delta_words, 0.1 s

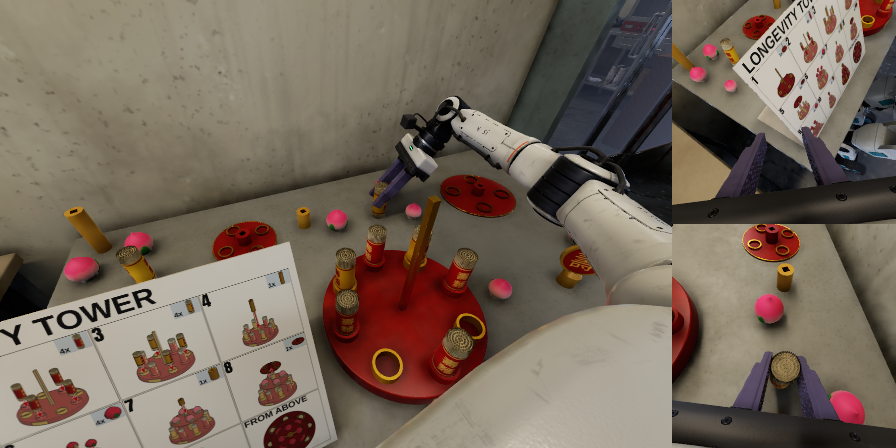R 108 432 586, -57 82 -6, -11 0 99, 35. L -441 266 -57, 27 82 51, 88 0 -47, 52. Base. Head -32 42. Camera 495, 0 67 74, 100 0 0

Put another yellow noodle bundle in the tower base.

R right 1 up 6 tipaway 0 close 10 E500500
